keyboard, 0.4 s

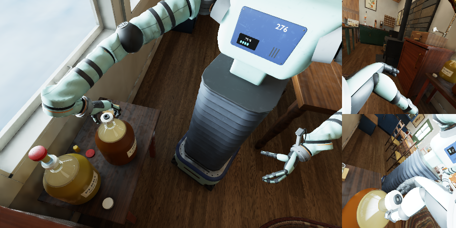R -208 565 370, 0 100 0, 82 0 57, 54, tips 13 6 105, 18 72 106, 3 73 105. L 382 638 226, -83 53 19, 20 -3 98, 81, tips 13 10 103, 18 -89 104, 3 -89 105. Base. Camera 1485, 4 82 57, 100 -5 0

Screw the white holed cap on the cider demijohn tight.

R> w1 x6 thumb 0 6 0 index 0 -4 0 middle 0 -6 0
